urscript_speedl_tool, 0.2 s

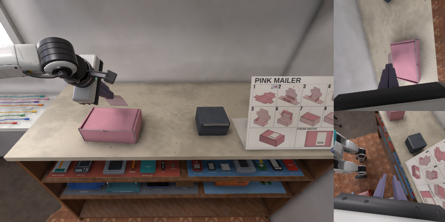R 388 307 204, -37 91 19, 46 0 89, 22. L -207 329 476, 4 78 62, -4 62 -78, 0. Base. Camera 526, 0 65 76, 100 0 0

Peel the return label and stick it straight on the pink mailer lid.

speedl(in_tool([0.000, 0.000, 0.000, 0.00, 0.00, 0.00]), a=5) # right
rq_move(211) # right
speedl(in_tool([-0.007, -0.001, -0.003, -0.03, -0.02, 0.03]), a=5) # left
rq_move(254) # left
set_base([0.000, 0.000, 0.00])
